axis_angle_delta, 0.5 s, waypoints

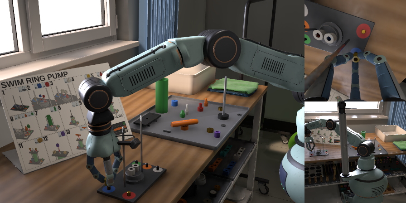R 507 372 46, -5 -10 -99, 40 91 -11, 14, tips 0 -14 146, 14 7 146, -13 7 146. Base. Camera 119 1156 565, 30 -90 -32, -95 -31 0

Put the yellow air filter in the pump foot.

position: 0.1 -0.1 -1.0; gripper: 0.0; thumb: 0.0 1.0 -0.5; index: -1.3 -0.7 -0.7; middle: 1.3 -0.6 -0.7
base: 0.0 0.0 0.0
